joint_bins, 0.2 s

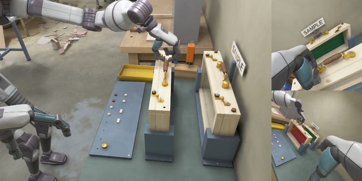R joints 74 99 -54 111 118 -34 -29, 620 -515 347, 25 15 -96, 84 46 29, 119, tips 21 -14 152, 30 130 154, 6 130 155. L joints 91 18 -54 76 34 -84 46, 931 41 272, -1 -1 -100, -100 -6 1, 2, tips 25 -42 133, 26 -75 136, 8 -54 93. Torso joints 473. Base. Camera 952 -829 783, -16 77 -62, 99 15 -6

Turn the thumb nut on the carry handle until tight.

128 128 128 128 128 128 128 255 128 128 128 128 128 128 128 128 128 131 109 128 112 95 83 198 5 128 128 128 128 128 128 128 128 128 128 128 128 128
